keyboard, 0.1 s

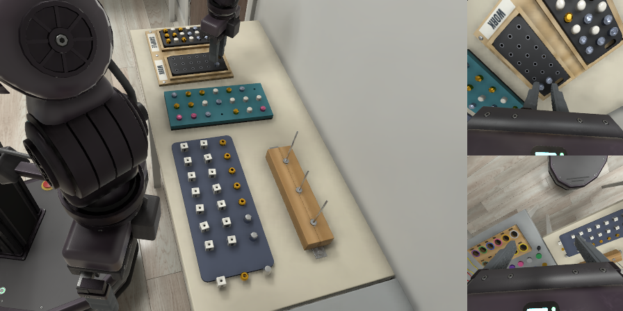R -77 434 173, 0 100 0, 9 0 100, 110. L 34 642 793, 0 100 0, 48 0 88, 21. Base. Camera 693, 10 80 59, 99 -12 0

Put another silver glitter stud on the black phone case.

R> d1 L> d11 s15
